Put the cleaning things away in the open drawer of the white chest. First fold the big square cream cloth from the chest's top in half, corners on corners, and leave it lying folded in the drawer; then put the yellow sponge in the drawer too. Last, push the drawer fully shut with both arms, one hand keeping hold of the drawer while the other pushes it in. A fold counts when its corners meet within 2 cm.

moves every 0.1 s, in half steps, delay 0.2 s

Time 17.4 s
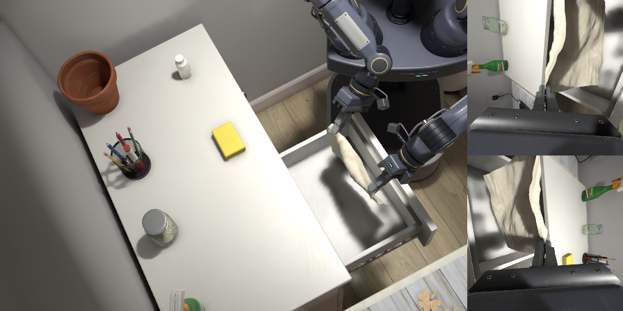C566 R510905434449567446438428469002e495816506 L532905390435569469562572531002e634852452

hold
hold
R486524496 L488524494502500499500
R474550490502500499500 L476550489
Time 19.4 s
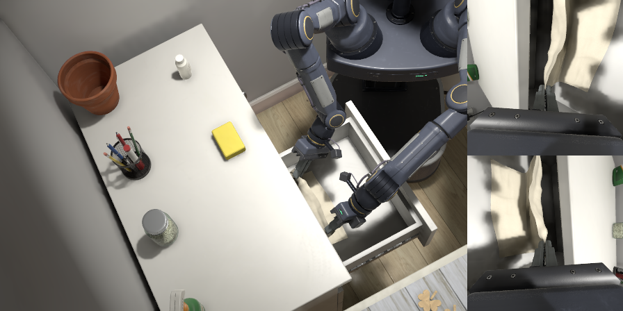C566 R479951418452570447435431468002e486839475 L501950375438573471565568532002e595890443

hold
hold
hold
hold
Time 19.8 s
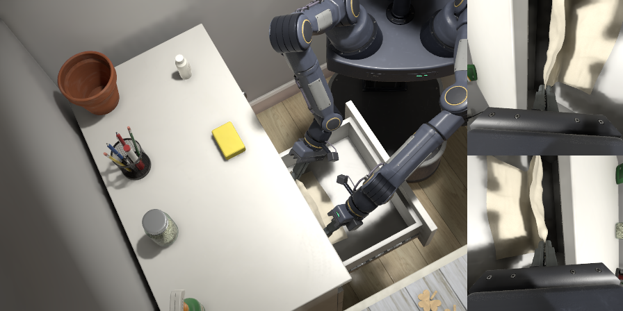C566 R479952418453571448434432467002e485839475 L500951375438573471565569532002e594891443

hold
R504498502 L502496503
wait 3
R523516513506504498500 L521516514509504498500
R541534523513510497500 L537534524515510496500
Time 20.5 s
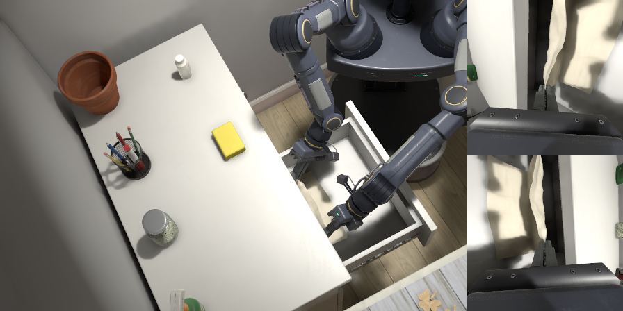C566 R479952418453571448434432467002e485839474 L500951375438573471565568532002e594891443

R547544527514512499500 L541544523513512497500
R540548525512510499500 L537548521512510499500
R532552521509506498500 L530552519509506498500
R528554516 L524554517
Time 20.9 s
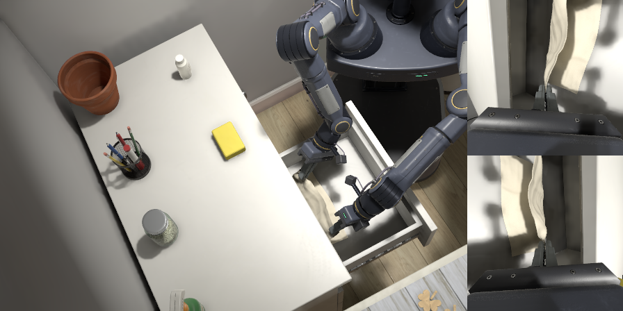C566 R486958422451575456432435466002e490843469 L506958378438576480568565533002e599895442

R520548512 L517548512502502499500
R515536509 L513536507
R507518505 L507518505
hold
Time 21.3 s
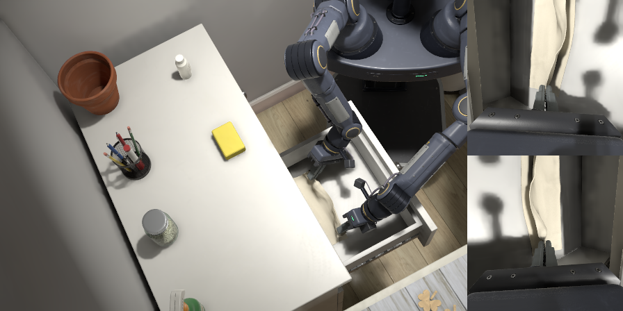C566 R492970425450577460430437466002e494852461 L512969381438577485570563534002e603901441

hold
R501498502
R501498502500502500522 L502498503500500500522
hold
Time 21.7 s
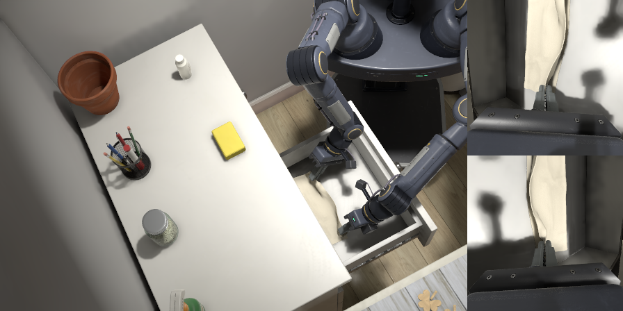C566 R492972425450577460430437466002e494854459 L512972381438577485570563534002e603903441

hold
hold
hold
hold
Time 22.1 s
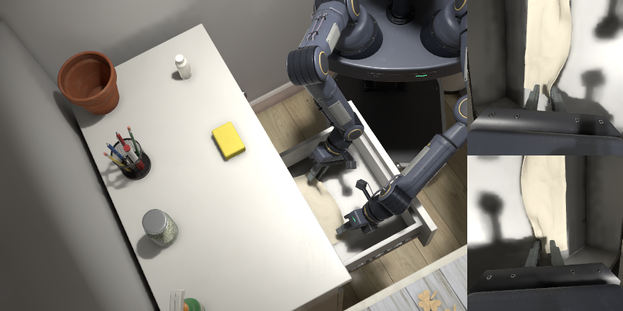C566 R492972425450577460430437466024e494854459 L512972381438577485570563534024e604903441

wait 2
R502496503 L501494502
R509480508e496488508 L510478503e509478495
R514458512 L518456506
R510436510 L515434506
R507420505 L507420502
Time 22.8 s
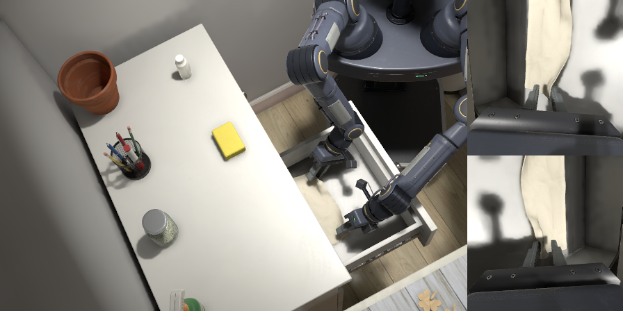C566 R493970426450577461430437466024e494853460 L513970382438577486570563534024e604901441

R502422503 L501422502
R501436502 L501436504
R500460500 L500458503
R501488502
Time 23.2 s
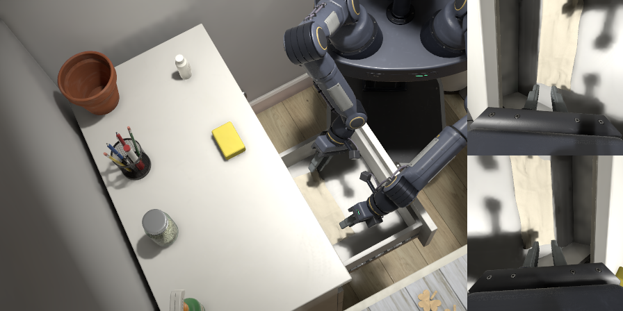C566 R495955427450577460430437466024e494840469 L515955382438577485570563534024e609890440

hold
hold
hold
hold
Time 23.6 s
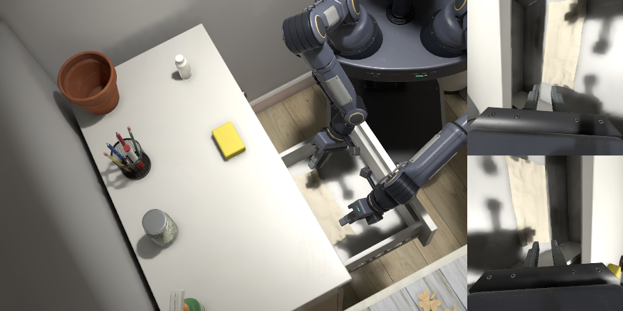C566 R495950427450577461430437466024e494837473 L515950382438577486570563534024e609887440

hold
R500500503
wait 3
R499528498500498497500 L499530506500498497500
R498560497502498493500 L499562508503498495500
R496574495502500493500 L496576508503500495500
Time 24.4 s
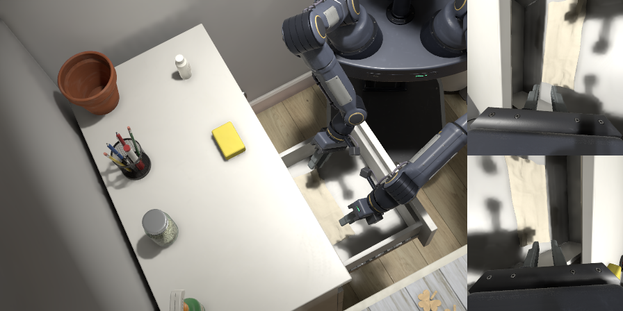C566 R494953427451578460430438466024e493838471 L515952382439578485570562534024e609888440

R496572495503500495500 L499574508502500493500
R499560498502498496500 L499562508502498493500
R500542500502498496500 L499544506
R500528500 L501530504
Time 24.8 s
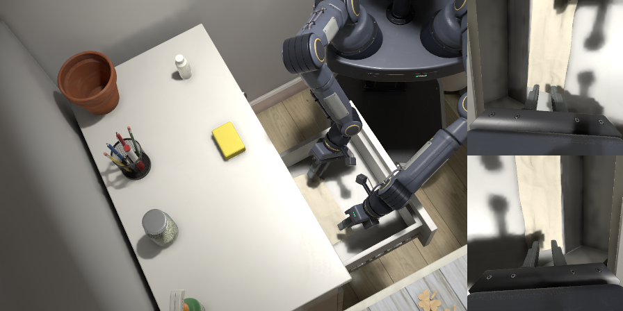C566 R493967426454580462427441464024e492847464 L514967384442581487573558536024e605896441

R501520502 L502520503
R501510502 L501508502
hold
hold
